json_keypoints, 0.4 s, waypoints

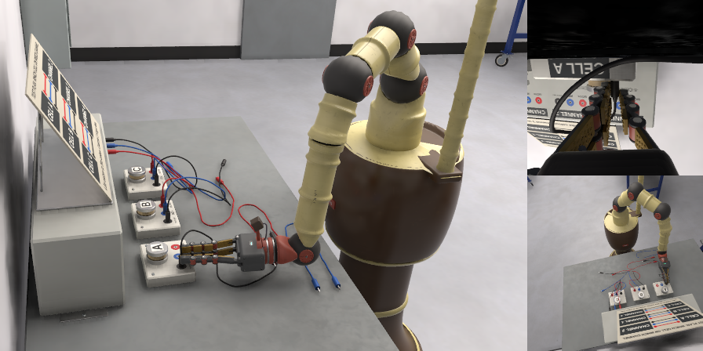R 685 254 880, 98 -19 -8, 19 98 -3, 12. Base. Camera 922 1387 1736, -30 -83 -48, -95 30 8
{"arm": {"points": [567.2, 276.8, 889.2, 681.7, 238.6, 880.3, 687.6, 269.5, 879.5]}, "base": [0.0, 0.0, 0.000]}

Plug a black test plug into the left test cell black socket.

{"arm": {"points": [567.1, 276.7, 889.3, 680.5, 233.0, 880.5, 688.5, 274.9, 879.3]}}
